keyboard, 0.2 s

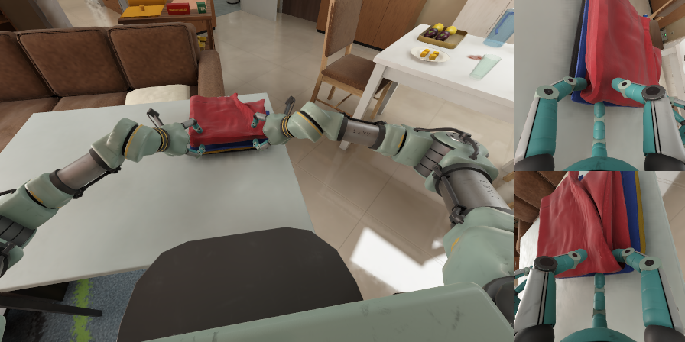R 9 460 521, -50 65 58, 52 76 -39, 42, tips 0 -29 147, 25 15 147, -25 14 147. L -196 460 490, 30 65 70, 38 -76 53, 43, tips 0 30 147, 26 -15 147, -25 -15 147. Base. Head -9 52. Camera 531, 0 79 62, 100 0 0

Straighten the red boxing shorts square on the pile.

R> d1 r1 w1 z6 thumb 0 -2 0 index 1 1 0 middle -1 1 0 L> a1 r1 s1 z5 thumb 0 2 0 index 2 -1 0 middle -1 0 0
